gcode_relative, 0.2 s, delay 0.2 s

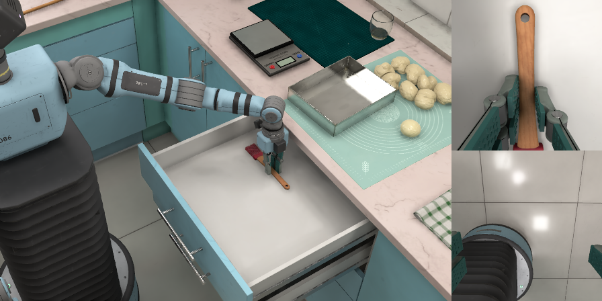R 454 -212 140, 0 0 -100, 0 -100 0, 120. L 325 646 163, 7 1 -100, 0 -100 -1, 16. Camera 1342 -170 1614, -58 37 -73, 53 85 1

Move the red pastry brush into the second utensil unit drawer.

T2 G91 G1 X4.6 Y-17.9 Z25.5 A-1.4 B0.2 C0.5 S0.0
